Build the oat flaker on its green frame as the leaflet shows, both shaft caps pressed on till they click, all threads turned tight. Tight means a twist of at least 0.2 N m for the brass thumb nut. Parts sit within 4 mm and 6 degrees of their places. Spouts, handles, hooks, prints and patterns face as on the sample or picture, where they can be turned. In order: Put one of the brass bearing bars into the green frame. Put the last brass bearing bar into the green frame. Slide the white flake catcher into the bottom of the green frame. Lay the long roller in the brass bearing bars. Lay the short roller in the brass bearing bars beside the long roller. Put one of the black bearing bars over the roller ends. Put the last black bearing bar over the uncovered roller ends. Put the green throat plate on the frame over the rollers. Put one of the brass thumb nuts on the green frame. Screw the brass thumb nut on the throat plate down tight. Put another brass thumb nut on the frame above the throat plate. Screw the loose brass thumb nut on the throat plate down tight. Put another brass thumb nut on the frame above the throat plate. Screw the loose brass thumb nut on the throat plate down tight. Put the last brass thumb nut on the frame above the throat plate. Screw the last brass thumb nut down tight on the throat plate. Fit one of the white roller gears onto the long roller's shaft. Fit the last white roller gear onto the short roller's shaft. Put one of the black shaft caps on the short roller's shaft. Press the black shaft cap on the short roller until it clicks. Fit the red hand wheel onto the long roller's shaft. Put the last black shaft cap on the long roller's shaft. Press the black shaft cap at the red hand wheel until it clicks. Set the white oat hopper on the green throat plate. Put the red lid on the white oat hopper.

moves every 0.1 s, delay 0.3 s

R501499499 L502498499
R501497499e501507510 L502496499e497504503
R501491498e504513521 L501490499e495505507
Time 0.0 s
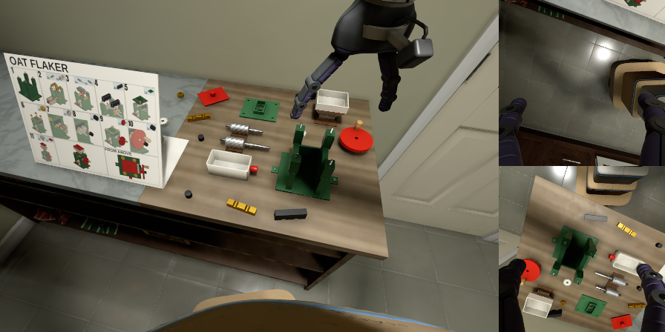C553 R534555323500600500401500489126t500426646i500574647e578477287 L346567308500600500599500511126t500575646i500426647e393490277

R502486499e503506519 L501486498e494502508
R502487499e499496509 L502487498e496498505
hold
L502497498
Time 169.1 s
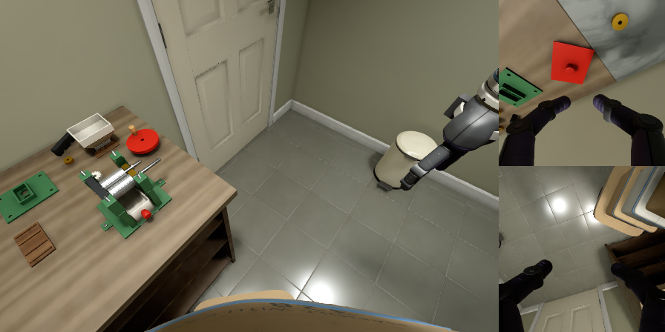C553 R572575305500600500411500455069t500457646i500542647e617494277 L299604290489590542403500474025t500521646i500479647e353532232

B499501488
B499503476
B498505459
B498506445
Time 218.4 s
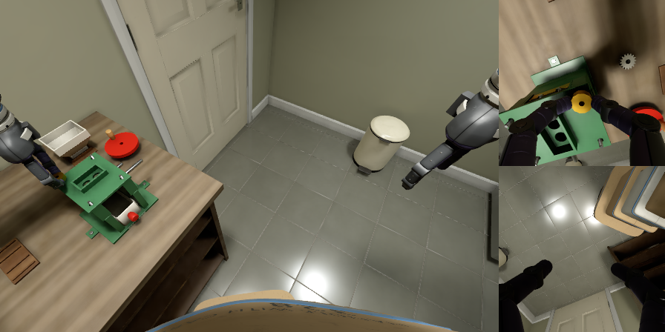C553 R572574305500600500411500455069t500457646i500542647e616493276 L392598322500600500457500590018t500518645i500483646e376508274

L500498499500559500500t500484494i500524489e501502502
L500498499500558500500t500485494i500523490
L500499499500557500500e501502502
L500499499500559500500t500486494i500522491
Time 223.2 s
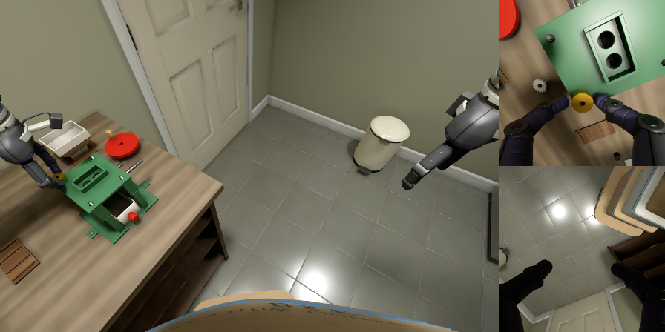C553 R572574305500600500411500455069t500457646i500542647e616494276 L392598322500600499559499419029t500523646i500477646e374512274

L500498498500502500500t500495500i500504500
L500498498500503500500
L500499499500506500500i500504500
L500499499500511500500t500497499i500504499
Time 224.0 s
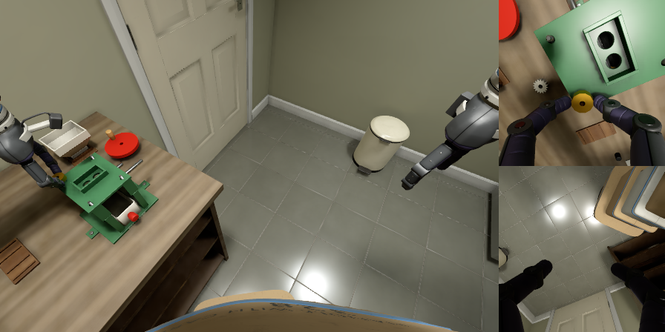C553 R572574305500600500411500455069t500457646i500542647e616494276 L392598322500600500549500413023t500520646i500481646e374512274

L500498498500557500500t500478490
L500498498500557500500i500529486e505493502
L500498499500559500500t500479491
L500498499500559500500t500480491i500528486e503498502
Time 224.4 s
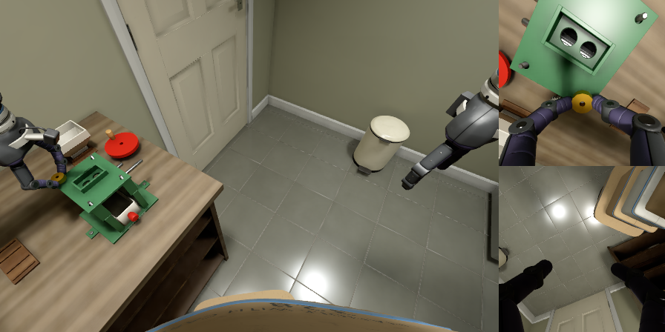C553 R572574305500600500411500455069t500457646i500542647e616493276 L392598322499600500492500400018t500518645i500483645e375510274

L500498499500558500500t500481492i500528487
L500498499500557500500i500527487e501502502
L500498499500558500500
L500498499500559500500t500482492i500526488e501502502
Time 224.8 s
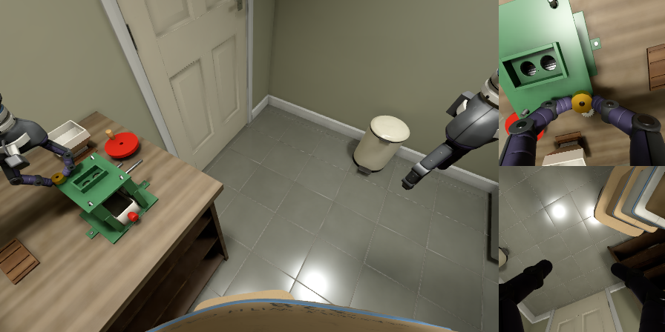C553 R572574305500600500411500455069t500457646i500542647e616493276 L392598322500600500420500440018t500518645i500483646e376508274

L500498499500558500500
L500499499500558500500e501502502
L500498499500558500500t500482493
L500498499500559500500e501501502
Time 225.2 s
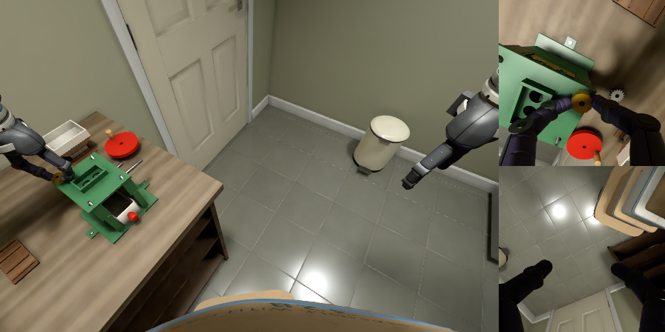C553 R572574305500600500411500455069t500457646i500542647e616493276 L392598322500600500402500518019t500518645i500483646e376508274

L500498499500557500500
L500499499500557500500t500483493i500525489
L500499498501558500500t500484494i500523490e500502501
L500498498501559500500t500485494i500522491
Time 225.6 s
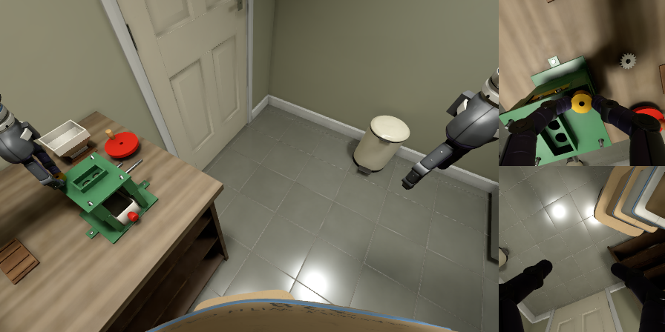C553 R572574305500600500411500455069t500457646i500542647e616493276 L392598322500600500448501586019t500518645i500483646e376508274

L500499499500558500500t500486494i500521491e500504502
L500499499500558500500i500520492
L500499499500559500500t500487495i500519492
L500498498500559500500e502500502
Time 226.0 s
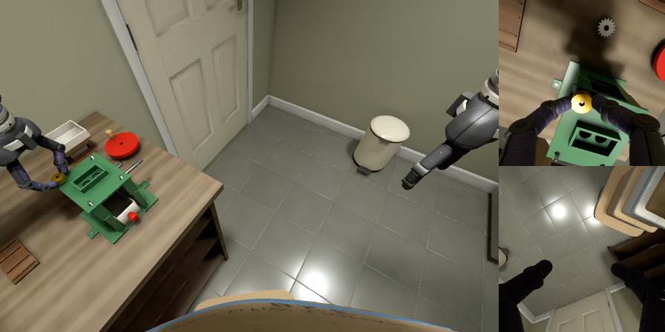C553 R572574305500600500411500455069t500457646i500542647e616493276 L392598322500600500528500596019t500518646i500483646e376508274

L500498499500558500500i500520492
L500499499500558500500e500504502
L500499499500558500500
L500499498500555500500
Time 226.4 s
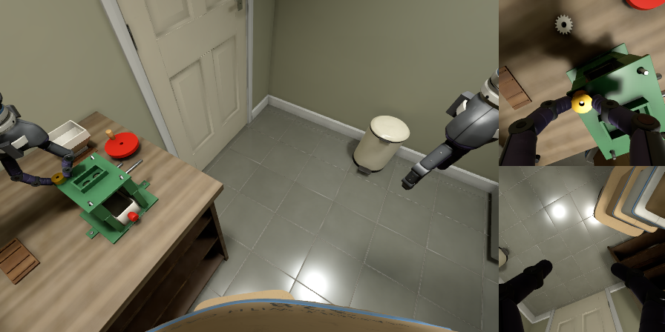C553 R572574305500600500411500455069t500457646i500542647e616493276 L392598322500600500590500543019t500518646i500482646e376508274

L500498499500536500500
L500498499500514500500
hold
Li500518493
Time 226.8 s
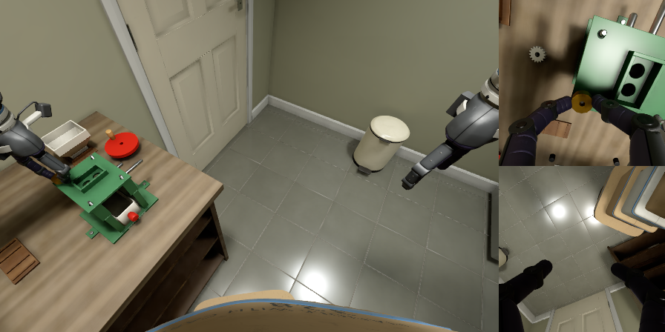C553 R572574305500600500411500455069t500457646i500542647e616493276 L392599322500600500593500464019t500518646i500483646e376508274

Lt500490497i500514495
L500499499500498500500t500497499i500505499
L500499499500494500500t500501500i500499500
L500499498500483500500t500503500i500497500
L500499498500471500500t500503500i500497500
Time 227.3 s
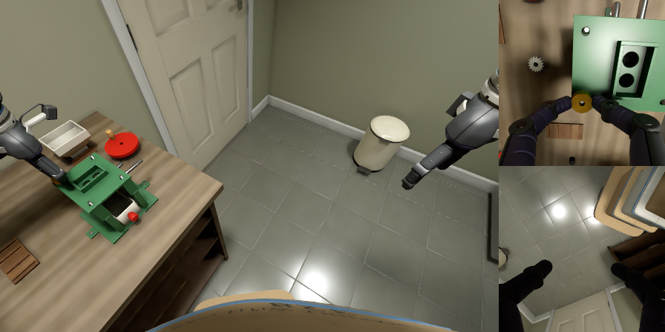C553 R572574305500600500411500455069t500457646i500542647e616493276 L392599322500600500588500453019t500519646i500482646e376507274

L500499499500457500500
L500499499500446500500
L501499499501442500500t500501500i500499500
L501499498501441500500i500498500e499505501
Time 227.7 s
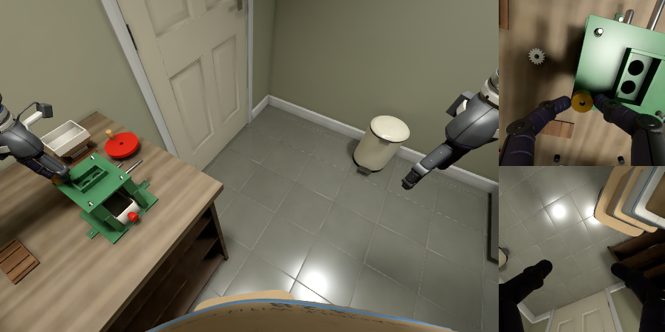C553 R572574305500600500411500455069t500457646i500542647e616493276 L392598322500600500597500474026t500522646i500480646e376508274

L501498498500440500500
L501498499500441500500e502502503
L500499499500441500500e502501503
L500499498500440500500
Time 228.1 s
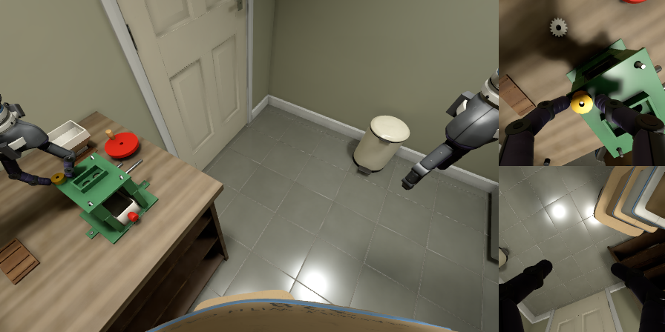C553 R572574305500600500411500455069t500457646i500542647e616493276 L392599322500600500585500552028t500523646i500478646e374511274

L500499498500440500500e502499502
L500499499500440500500
L500498499500441501500e503499503
L500499498500441500500e502500502
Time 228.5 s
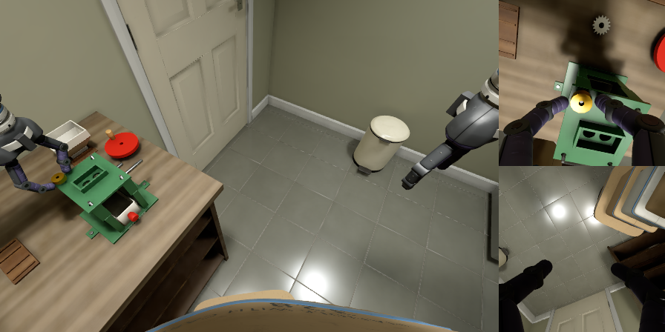C553 R572574305500600500411500455069t500457646i500542647e616493276 L392599322500600500517500599030t500523646i500477646e374512274

L501498499500441500500
L500499498500441500500e502500502
L500499499500440500500
L501498499500440500500e502500502
